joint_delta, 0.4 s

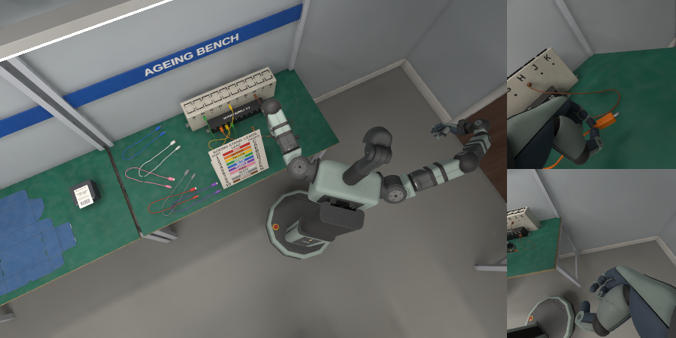R joints 140 49 -14 63 -35 -80 7, 447 -432 1147, -53 60 -60, 82 18 -54, 10, tips 14 23 91, 14 55 91, 6 37 62, -8 34 56. L joints 108 37 -3 121 -18 50 -17, 408 299 855, 11 -23 -97, -89 -45 1, 0, tips 14 -31 90, 16 -44 91, 6 -37 53, -8 -36 47. Torso joints 827. Base. Camera -374 343 2523, 30 5 -95, 23 -97 2

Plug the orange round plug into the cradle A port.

R498500502498501499500499t500499500i500500500m500500500r500500500 L698475555540953408986500t502491495i502509494m500500500r500500500 B500500500
